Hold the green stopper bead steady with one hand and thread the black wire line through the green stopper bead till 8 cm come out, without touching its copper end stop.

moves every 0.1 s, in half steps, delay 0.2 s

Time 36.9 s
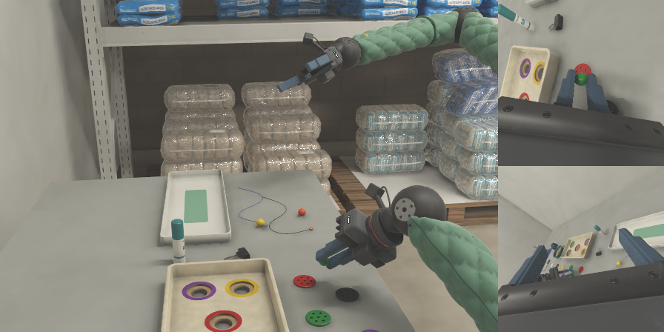C518 R526551573433520429448556565110e671528678 L532621473436564542574565513019e627635351

R511566460504480455500e425544499
R511570468510484454500e424540495
R508572476514490453500e426540492
R508572485518496452500e427542490
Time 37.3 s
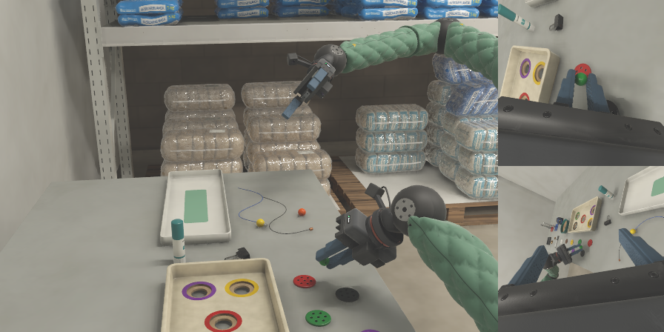C518 R528565563455536418457572555110e658536678 L532620473436564542574565513019e627635351

R505572491523500454500e429536488
R502572498527504455500e427536486
R497572505529510457500e426542484
R492562512532514460500
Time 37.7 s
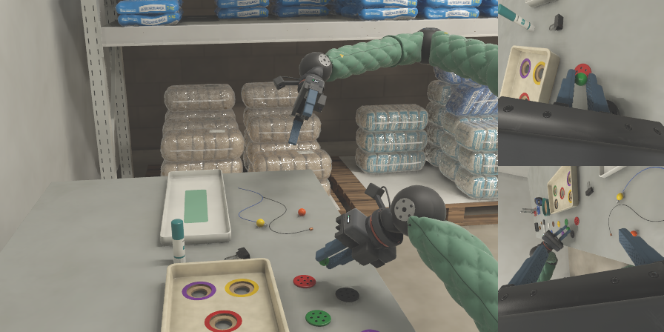C518 R529581560475558422481576563110e645543677 L532620473436564542574565513019e627635351

R491564516534518464500
R489556518533522468500
R487550520534524472500
R484546523534526476500
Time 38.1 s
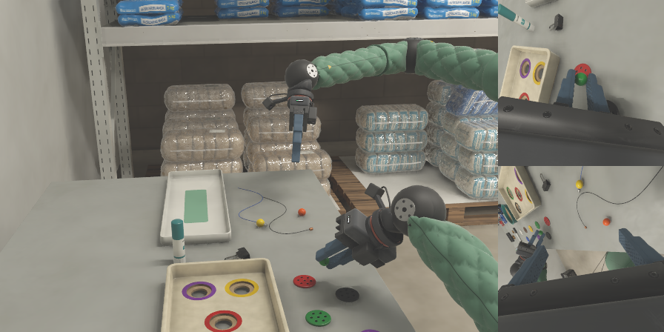C518 R527596562490579439509561578110e632550674 L532620473436564542574565513019e627635351

R482540523533528480500
R482532523532528482500
R482526523532528484500
R483522521531528489500
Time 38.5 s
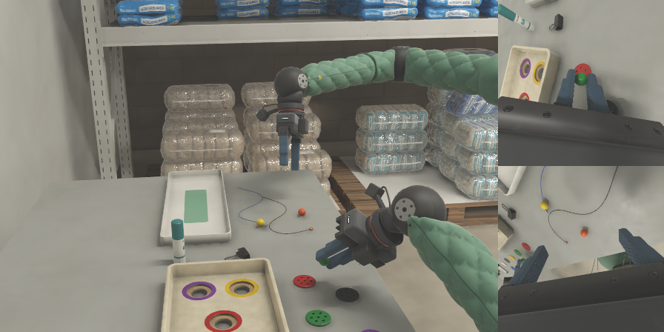C518 R523607567496592461534538586110e622556670 L532620473436564542574565513019e627635351

R485518519527526493500
R487514518524524496500
R486510515522522496500
R488506512518520497500
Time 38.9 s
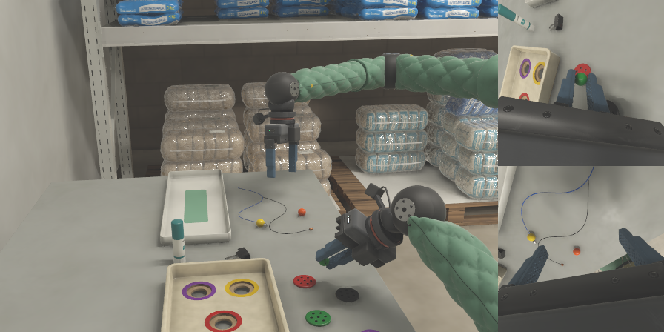C518 R519613572499598482554516583110e614560667 L532620473436564543575565513019e627635351

R490502510514516500500
R493502509512512500500
R497500507510510500500
R498498502508506499500
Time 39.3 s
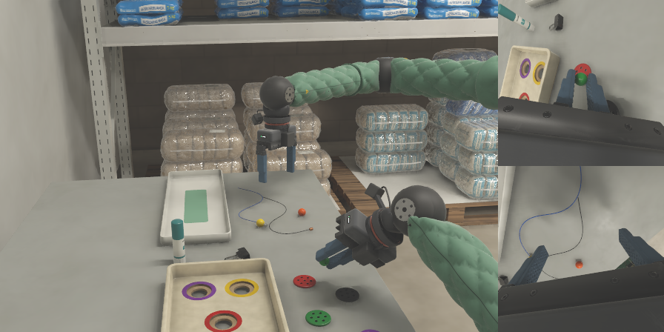C518 R516615575500600495566504575110e609563664 L532620473436564543574565513019e627635351

R500498500504504499500
hold
hold
hold
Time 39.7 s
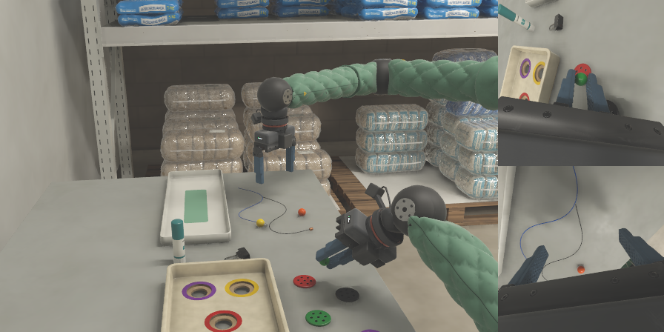C518 R515615576500600500570500571110e607564663 L532620473436564543574565513019e627635351

R502496500
hold
R504492499
hold
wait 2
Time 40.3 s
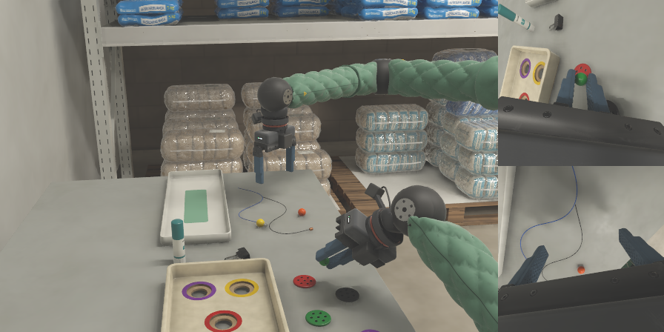C518 R515615576500600500570500571110e607564663 L532620473436564543574565513019e627635351

R504504497500500500460
R504514497500500500460
R502526498500500500460
R502534498500502502460
R504536497500502502460
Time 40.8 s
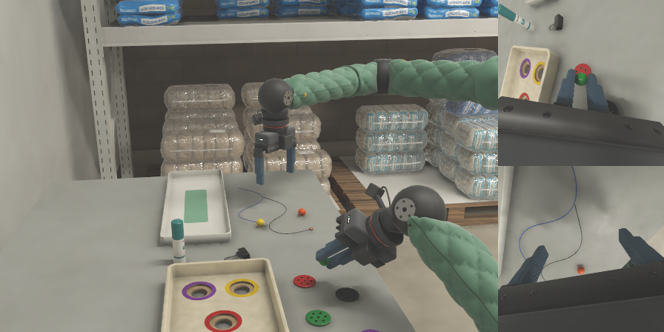C518 R515617576500600500570500571105e607564663 L532620473436564543574565513019e627635351

R504536497500502500460
R504536497500502500469
R502534498
R502530500
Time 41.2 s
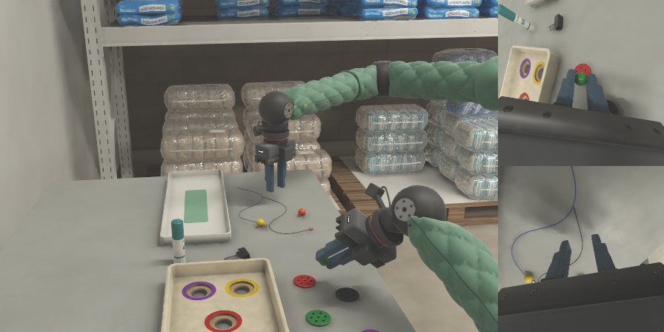C518 R516625576500600500571500570024e607566663 L532620473436564543574565513019e627635351

R502524500
R502512500
R502506500
hold
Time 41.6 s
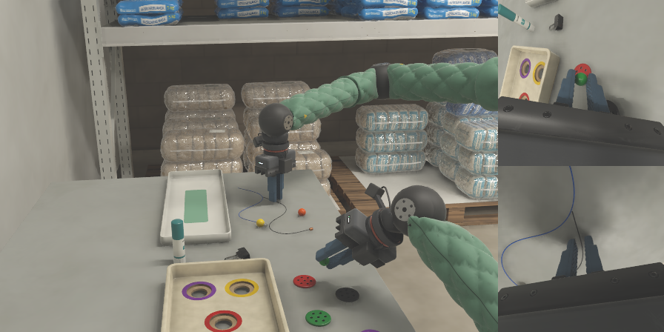C518 R515632576500600500571500570013e607567663 L532620473436564543574565513019e627635351

R504500499500502500495
hold
hold
hold
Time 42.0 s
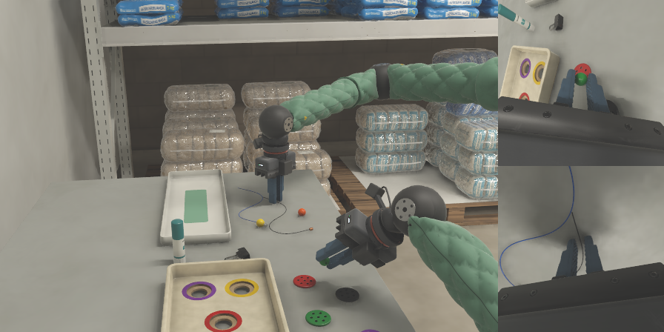C518 R515633576500600500572500569013e607567663 L532620473436564543574565513019e627635351

hold
hold
R502500498
hold
hold
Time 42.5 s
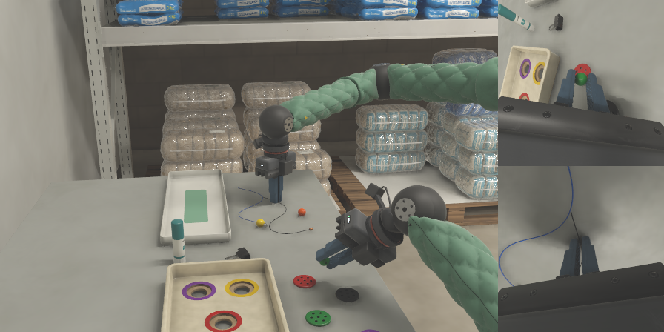C518 R516633576500600500572500569007e607567663 L532620473436564543574565513019e627635351

hold
R502500498500500500497
hold
hold
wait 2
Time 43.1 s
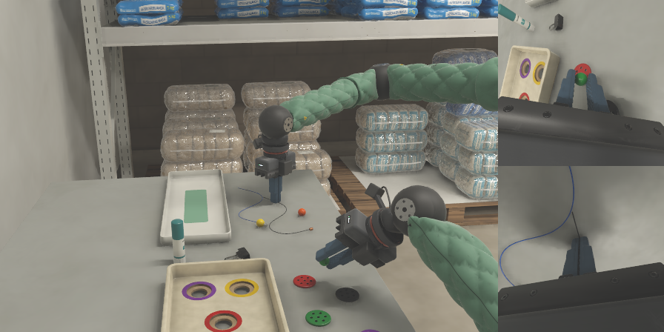C518 R515633576500600500572500569001e607568662 L532620473436564543574565513019e627635351

hold
R504488497
R501476494500498500500
R485456482500484500500
R466444469500470500500
R457444461500464500500
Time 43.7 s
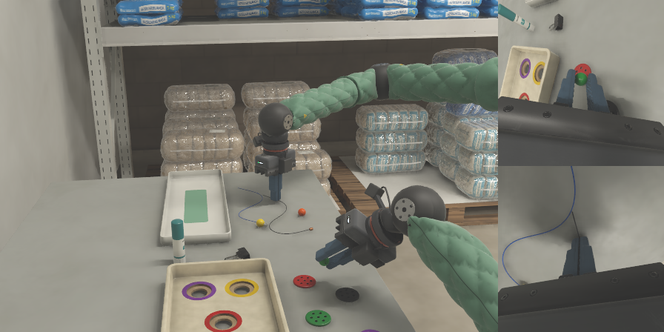C518 R515630575500600500571500571000e607567662 L532620473436564542574565513019e627635351

R458450458500462500500
R460454458500462502500
R464456455500460502500
R468460453500462500500e444506457
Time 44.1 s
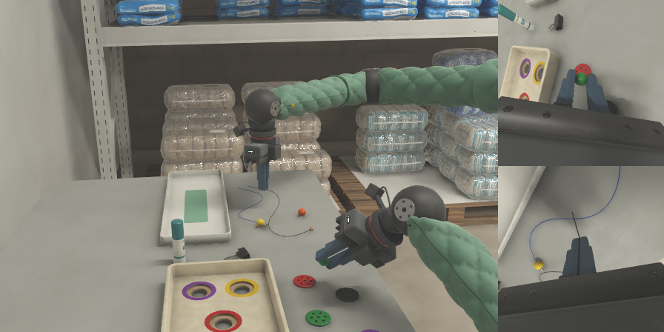C518 R506620567500600500549500587000e598570656 L532621473436564543575565513019e627635351

R469462450500462500500
R471464448500460502500
R477470447500462502500
R480472444500462500500
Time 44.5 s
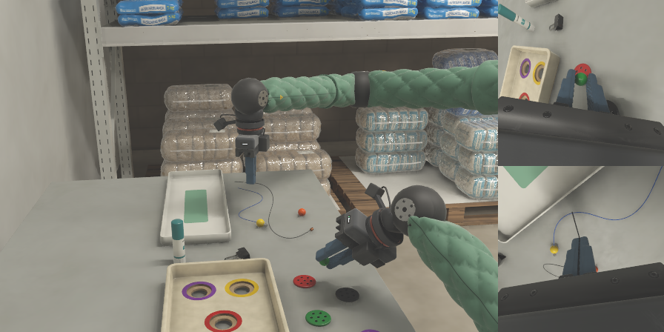C518 R498612558500600500523500597000e587571649 L532620473436564542574565513019e627635351

R485476446500462500500
R488478443500460502500
R490480443500460502500
R496484442500462500500
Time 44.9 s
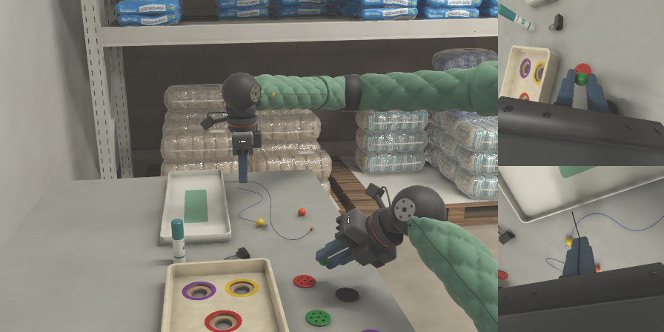C518 R494607546500600500494500600000e578572640 L532620473436564543574565513019e627635351

R499488443500462500500
R502490441500462500500
R506494442500462500500
R512496441500462500500
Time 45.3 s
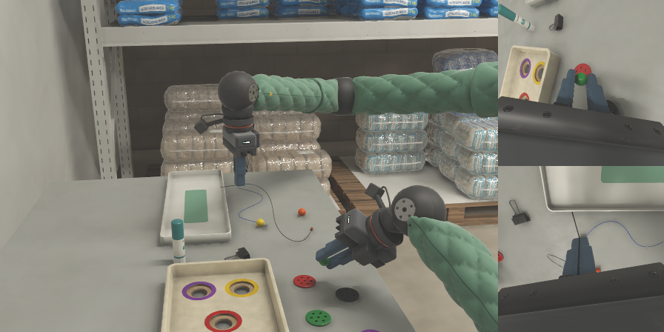C518 R492605534500600500466500594000e571572632 L532620473436564543574565513019e627635351

R515500445500462500500
R519502442500460500500
R521504444500460502500
R525506445500462502500
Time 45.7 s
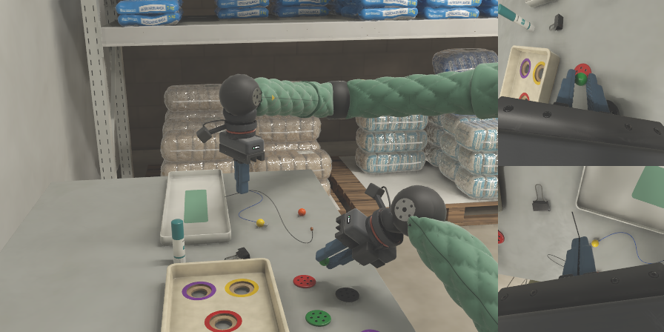C518 R495605521500600500438500578000e564574623 L532620473436564543574565513019e627635351

R529508446500462500500
R535510445500460500500
R538512449500460500500
R541514453500462500500
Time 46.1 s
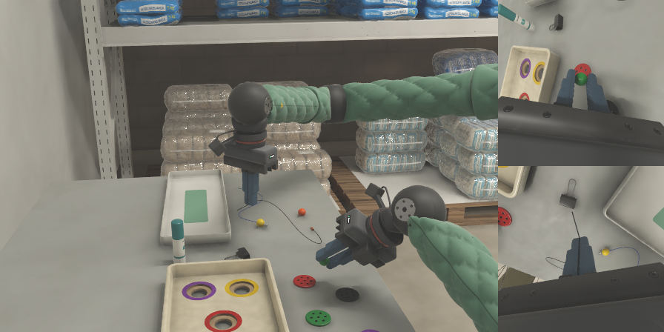C518 R499607511500600500420500561000e561575619 L532620473436564543574565513019e627635351

R543514456500462500500e488508478
R548516457500462500500
R552516459500462498500
R554518462500462498500
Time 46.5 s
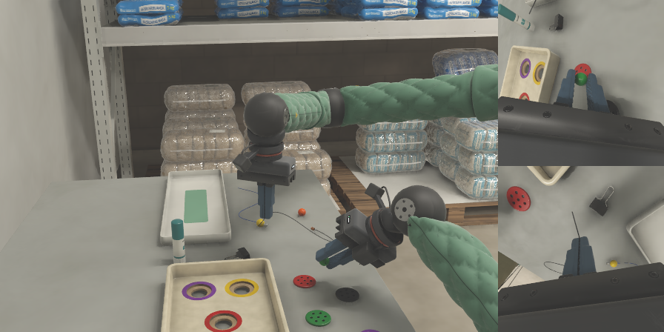C518 R507611501499600500406499535000e559577615 L532620473436564543574565513019e627635351

R557516466500460500500
R560516470500460500500
R558514474500462500500
R552512481500468500500
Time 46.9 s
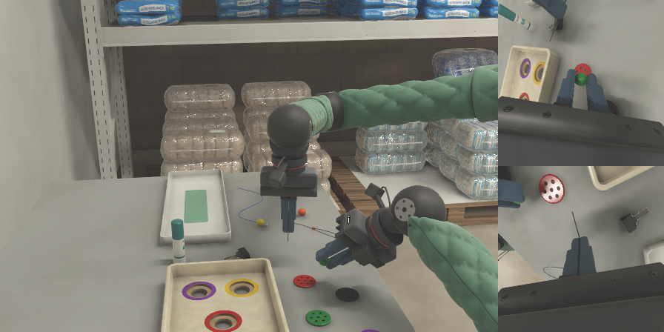C518 R519615493500600500400500507000e557579612 L532620473436564543574565513019e627635351

R542510487500476500500
R531504491500484500500
R521502494500490498500
R511498496500494498500
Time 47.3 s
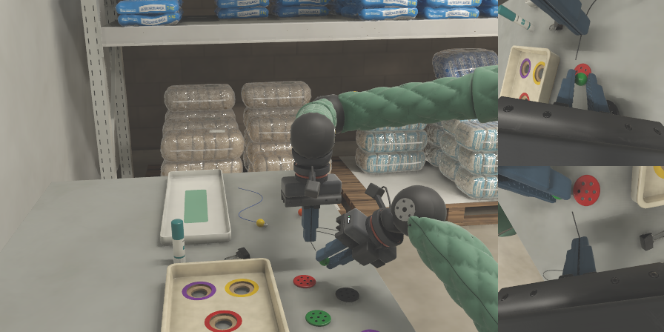C518 R528618490500600500401500486000e557581611 L532620473436564543574565513019e627635351

hold
hold
hold
R501504496500502502500
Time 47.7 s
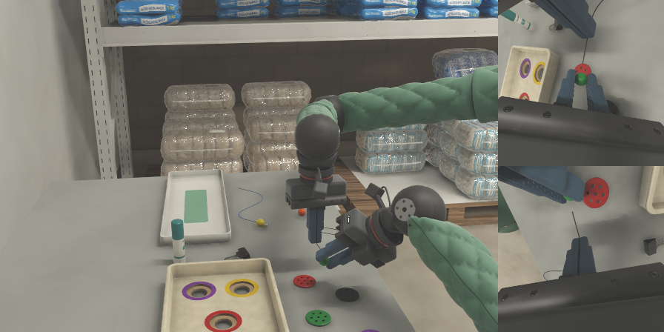C518 R530618489500600500402500482000e557581611 L532620473436564543574565513019e627635351

R501508492500504502500
R500508490500504500500
R502502489
R505500491
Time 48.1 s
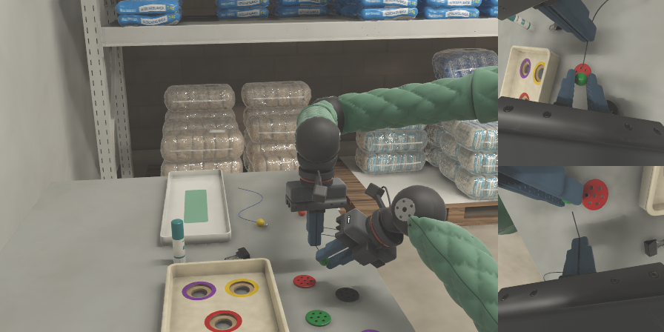C518 R530620488500600500401500484000e557582610 L532620473436564543574565513019e627635351

R505498493
R503496495
R503496493
R503498493
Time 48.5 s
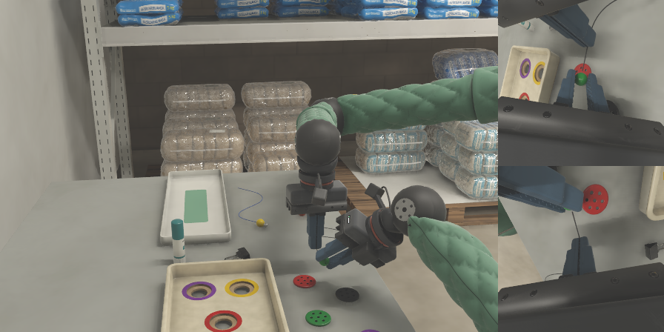C518 R530620487500600500401500484000e556582609 L532620473436564543574565513019e627635351

R503498493
R503496495
hold
hold
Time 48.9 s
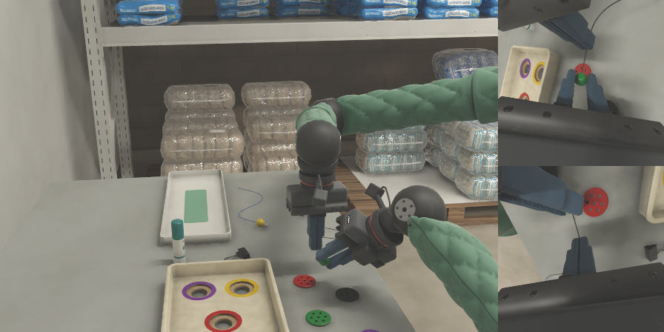C518 R530620486500600500401500484000e556583608 L532620473436564543574565513019e627635351

hold
R505498491
R506498485
R508498476
R507496472
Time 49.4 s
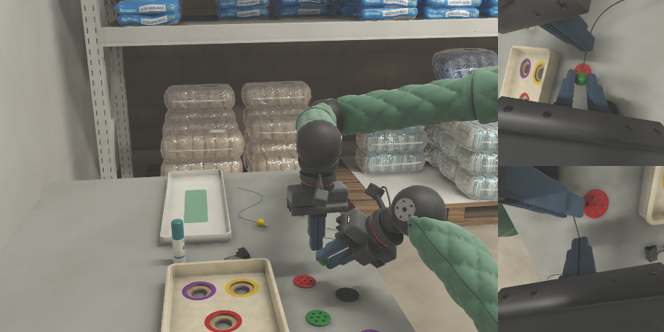C518 R530620485500600500401500484000e556583607 L532620473436564542574565513019e627635351

R507496472
R506496477
R504498485
hold
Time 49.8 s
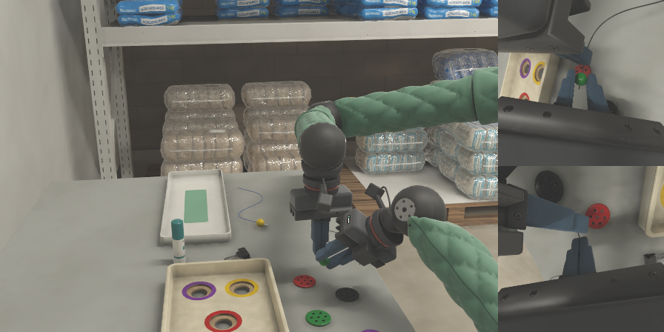C518 R531620480500600500401500484000e553583602 L532620473436564543574565513019e627635351

R502496500
hold
hold
R502498500500502500515
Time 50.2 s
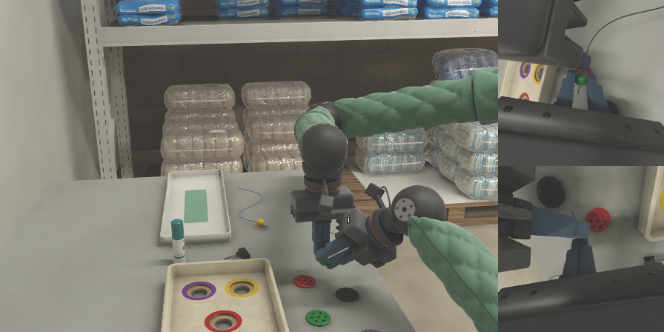C518 R532620478500600500401500484000e553584601 L532620473436564543574565513019e627635351

hold
hold
hold
R502496500498500500509
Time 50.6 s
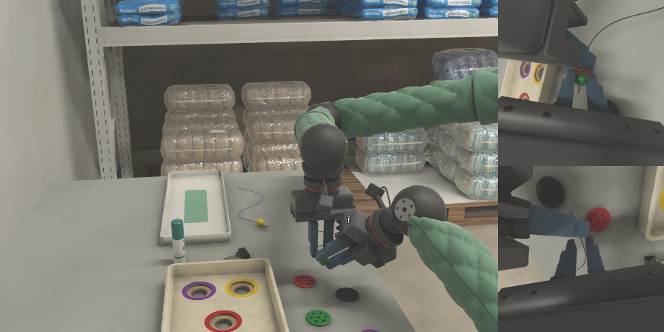C518 R531620479500600500401500485016e553584601 L532620473436564543574565513019e627635351

R502498502492502501500
R501502506484506501506
R502504512474510502500
R501504516468512503500
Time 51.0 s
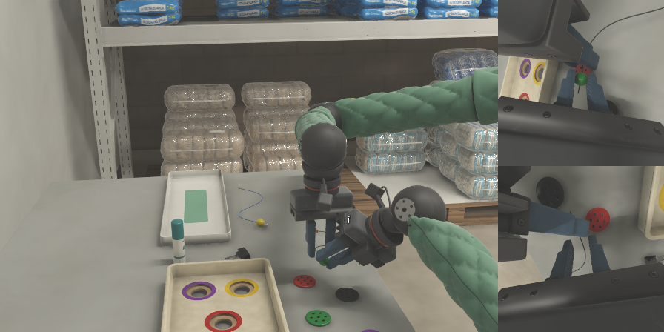C518 R531620479500600496401499486031e554584602 L532620473436564543574565513019e627635351

R501506518466516504500
R501506516466518504500
R501506516468522505500
R503504516473524507500
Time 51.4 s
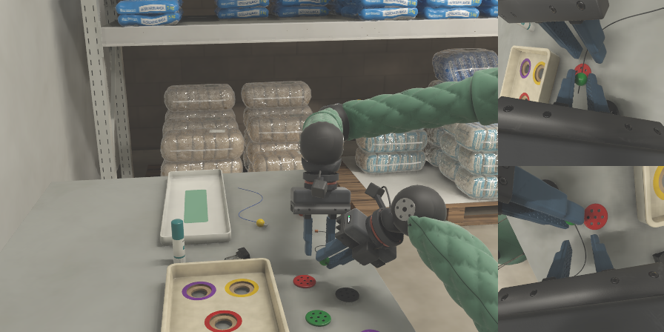C518 R531622482496597474400495497031e562588615 L532620473436564542574565513019e627635351

R503504516477526506500
R505504515476530504500
R507504515478530504500e540508542
R507502515480528503500
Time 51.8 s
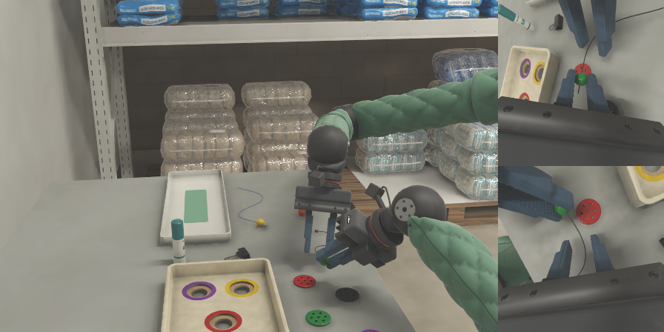C518 R531624486486589458402492517031e573592628 L532620473436564543574565513019e627635351

R506500511486520500500
R505500507490514500500
hold
hold
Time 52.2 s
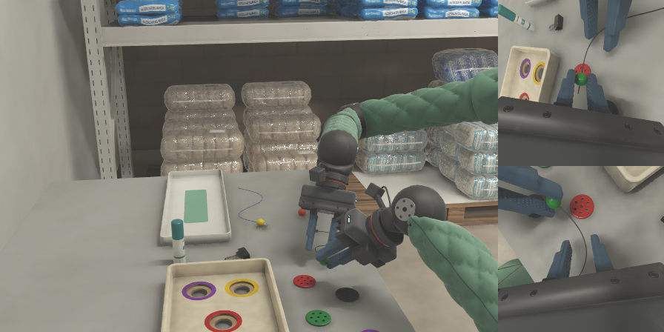C518 R532625489476583450406494535031e580593636 L532620473436564543574565513019e627635351

R502498498
hold
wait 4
R500498498500492500500
R498498498500484498478
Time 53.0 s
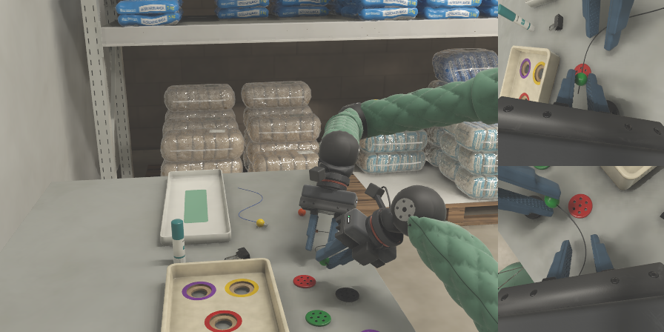C518 R532625489475583449407495536031e582593637 L532620473436564543574565513019e627635351

R496498499500480498500
R496496499500480498500
R498496498500486500500
R500496498500494500500
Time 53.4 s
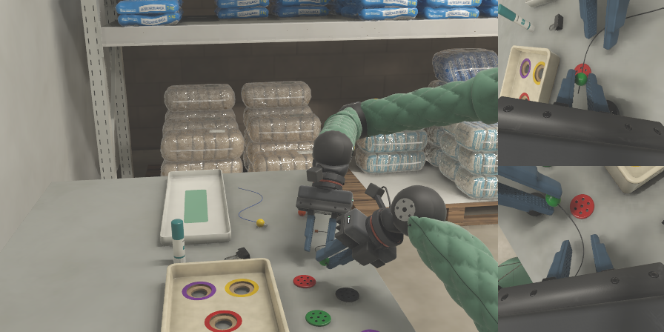C518 R531625489481583447404496528031e582592637 L532620473436564543574565513019e627635351

hold
hold
hold
hold
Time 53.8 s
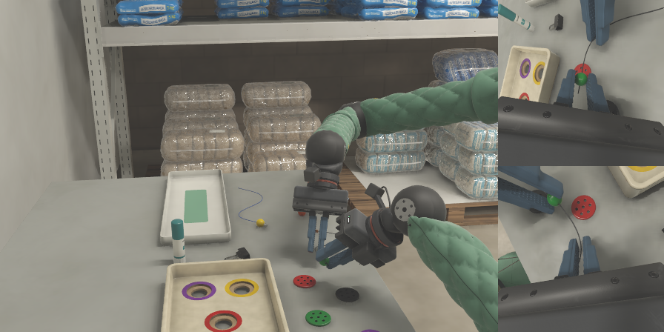C518 R531625489485583446402496522007e581592637 L532620473436564543574565513019e627635351

R504498499500500500497
hold
hold
hold
hold
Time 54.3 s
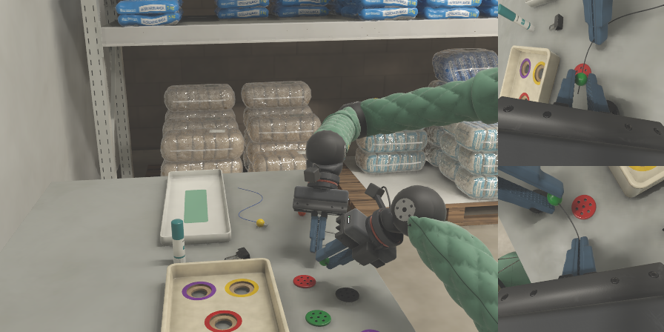C518 R531625489485583446402496522001e581592637 L532620473436564543574565513019e627635351

hold
R505496493500506502500
R506496489500510502500
R509496482498514502500
R511494480497516505500
R510494476499514504500
